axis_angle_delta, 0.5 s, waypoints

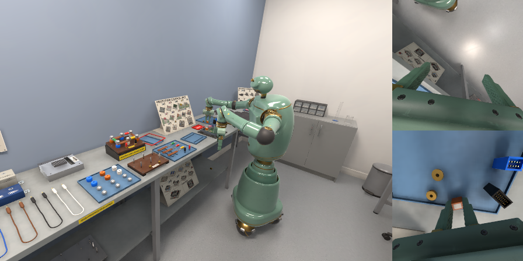R 510 -408 28, 0 1 -100, -99 14 0, 21. L 433 331 123, 1 0 -100, -1 100 0, 110. Base. Camera 535 1407 627, 4 -93 -37, -100 -7 7

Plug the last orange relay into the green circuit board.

right position: -0.1 0.3 4.6; gripper: 0.0
left position: 0.0 0.0 0.0
base: 0.0 0.0 0.0
